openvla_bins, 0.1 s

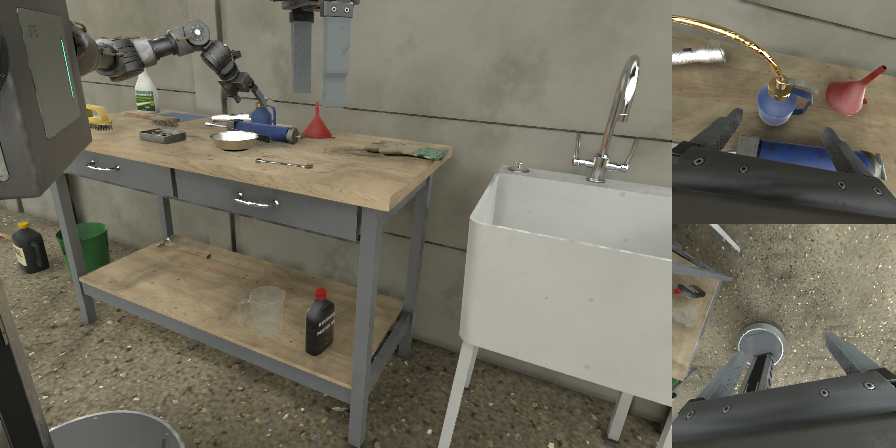R -21 -140 432, -3 92 39, 31 38 -87, 110. L -304 -438 1499, 34 42 84, 86 23 -47, 110. Camera 1215, 3 -92 -39

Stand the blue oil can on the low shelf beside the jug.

128 128 128 128 128 128 255 132 133 139 129 128 128 255
